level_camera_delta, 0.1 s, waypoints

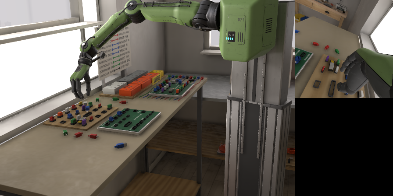R -305 434 1471, 14 99 -9, -56 0 -83, 29, tips 14 24 124, 23 69 125, 7 68 125, -10 40 66. Base. Camera 545, -1 30 95, 100 4 0

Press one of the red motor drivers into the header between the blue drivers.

R472507529497536499499t500500500i500500500m500500500r500500500 B500500500
